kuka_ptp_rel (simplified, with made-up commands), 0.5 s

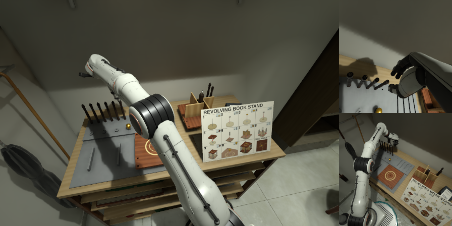R joints -28 46 51 -52 72 38, 804 301 1037, 0 -1 -100, 94 -34 0, 29, tips 22 41 177, 34 91 178, 9 91 178, -14 57 94, -30 55 84. Torso joints 495. Base. Camera 24 142 1567, 72 -14 -67, -19 -98 0

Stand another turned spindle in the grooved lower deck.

PTP_REL {A1 -0.73, A2 1.55, A3 -2.52, A4 -0.48, A5 1.48, A6 -0.37}
GRIP(28.6)
